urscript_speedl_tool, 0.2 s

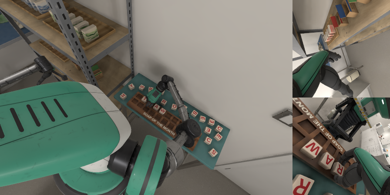R 75 838 465, -21 97 16, -61 0 -80, 36, tips 15 20 124, 24 70 126, 6 70 125, -10 43 56, -22 41 51. L -587 659 522, -69 70 -20, 1 -27 -96, 96, tips 15 12 123, 21 -106 124, 4 -106 125, -13 -107 122, -28 -104 102. Base. Camera 879, 4 85 52, 100 -5 0

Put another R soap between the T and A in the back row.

speedl(in_tool([-0.015, 0.000, -0.062, 0.00, 0.00, 0.02]), a=5) # right
rq_move(129) # right
set_thumb([0.000, -0.029, 0.000]) # right
set_index([0.000, 0.036, 0.000]) # right
set_middle([0.000, 0.034, 0.000]) # right
set_ring([0.001, -0.007, 0.009]) # right
set_little([0.000, -0.007, 0.010]) # right
speedl(in_tool([0.000, 0.000, 0.000, 0.00, 0.00, 0.00]), a=5) # left
rq_move(0) # left
set_thumb([0.000, 0.000, 0.000]) # left
set_index([0.000, 0.000, 0.000]) # left
set_middle([0.000, 0.000, 0.000]) # left
set_ring([0.000, 0.000, 0.000]) # left
set_little([0.000, 0.000, 0.000]) # left
set_base([0.000, 0.000, 0.00])
